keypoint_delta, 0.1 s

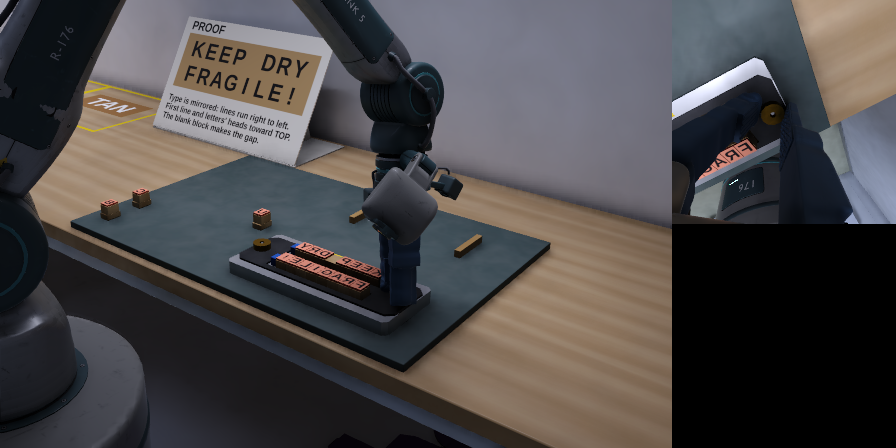R 90 474 837, 3 98 -21, 18 -21 -96, 27. Base. Camera 523, 1 41 91, 100 -1 0

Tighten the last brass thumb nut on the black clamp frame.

R500501500505494474495506525
